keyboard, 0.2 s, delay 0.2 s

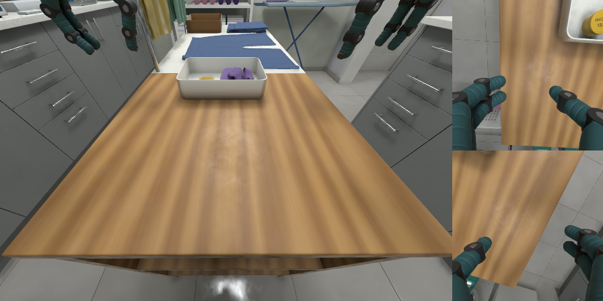R 243 67 304, 0 100 5, 90 -2 44, 95, tips 0 -57 146, 12 56 146, -12 56 147. L -210 70 328, 0 100 7, 100 0 1, 56, tips 0 37 145, 12 -36 146, -12 -36 147. Base. Head 0 48. Camera 232, 0 74 67, 100 0 0

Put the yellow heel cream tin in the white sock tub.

L> a17 r2 s13 k1
